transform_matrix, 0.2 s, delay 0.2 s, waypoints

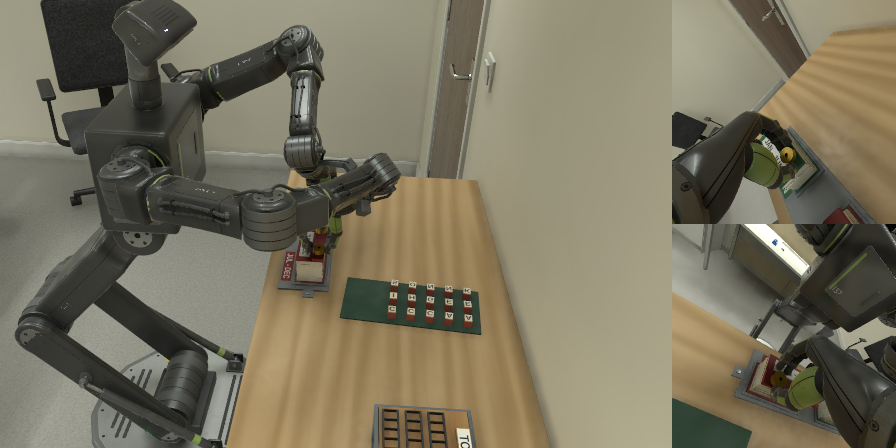R 401 -131 91, -8 0 -100, -99 11 8, 25, tips 15 27 125, 24 67 125, 6 67 125, -10 40 66, -21 39 59. L 401 55 93, 2 7 -100, -26 -96 -8, 26, tips 15 -26 124, 24 -67 125, 6 -67 125, -10 -40 66, -21 -39 59. Base. Camera 469 -1238 880, -2 84 -55, 100 5 3
right matrix: -0.110 -0.991 -0.076 0.401 -0.994 0.110 0.005 -0.131 0.004 0.076 -0.997 0.091; gripper: 0.025; thumb: 0.015 0.027 0.125; index: 0.024 0.067 0.125; middle: 0.006 0.067 0.125; ring: -0.010 0.040 0.066; little: -0.021 0.039 0.059
left matrix: 0.966 -0.256 0.021 0.401 -0.257 -0.964 0.073 0.055 0.001 -0.076 -0.997 0.093; gripper: 0.026; thumb: 0.015 -0.026 0.124; index: 0.024 -0.067 0.125; middle: 0.006 -0.067 0.125; ring: -0.010 -0.040 0.066; little: -0.021 -0.039 0.059
base: 0.000 0.000 0.000

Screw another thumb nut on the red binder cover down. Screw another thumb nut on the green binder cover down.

right matrix: -0.652 -0.756 -0.063 0.402 -0.759 0.650 0.049 -0.132 0.004 0.080 -0.997 0.091; gripper: 0.007; thumb: 0.017 0.043 0.119; index: 0.023 0.061 0.123; middle: 0.006 0.061 0.122; ring: -0.010 0.040 0.063; little: -0.020 0.039 0.056
left matrix: 0.653 -0.756 0.057 0.401 -0.758 -0.651 0.052 0.055 -0.002 -0.077 -0.997 0.092; gripper: 0.004; thumb: 0.016 -0.040 0.121; index: 0.023 -0.061 0.124; middle: 0.006 -0.059 0.123; ring: -0.010 -0.040 0.063; little: -0.021 -0.039 0.057
